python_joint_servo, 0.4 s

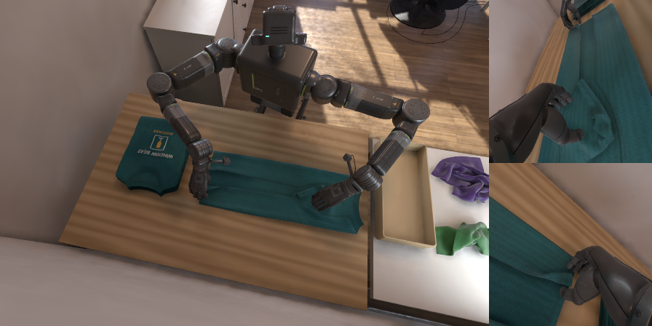R joints 102 27 -100 93 -114 62 -122, 578 -52 31, -9 -2 -100, 96 26 -9, 40, tips 15 19 124, 21 74 125, 4 74 125, -12 74 122, -28 77 109. L joints 74 97 -71 112 113 -53 -39, 394 407 51, 0 0 -100, -70 71 0, 60, tips 15 -9 124, 21 -84 125, 4 -85 125, -13 -85 122, -28 -87 109. Torso joints 192. Base. Camera 795 258 1070, -35 -19 -92, -46 89 -1
right.servo_j([1.781, 0.474, -1.741, 1.616, -1.988, 1.087, -2.126])
right.gripper.move(0.040)
right.move_thumb(0.015, 0.019, 0.124)
right.move_index(0.021, 0.074, 0.125)
right.move_middle(0.004, 0.074, 0.125)
right.move_ring(-0.012, 0.074, 0.122)
right.move_little(-0.028, 0.077, 0.109)
left.servo_j([1.286, 1.697, -1.234, 1.953, 1.977, -0.925, -0.683])
left.gripper.move(0.060)
left.move_thumb(0.015, -0.009, 0.124)
left.move_index(0.021, -0.084, 0.125)
left.move_middle(0.004, -0.085, 0.125)
left.move_ring(-0.013, -0.085, 0.122)
left.move_little(-0.028, -0.087, 0.109)
torso.move(0.192)
base.move(0.000, 0.000, 0.000)

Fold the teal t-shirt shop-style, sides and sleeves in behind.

right.servo_j([1.778, 0.467, -1.743, 1.600, -1.959, 1.102, -2.148])
right.move_ring(-0.012, 0.075, 0.122)
right.move_little(-0.028, 0.076, 0.109)
left.servo_j([1.260, 1.660, -1.261, 1.921, 1.995, -0.910, -0.779])
left.move_ring(-0.013, -0.084, 0.122)
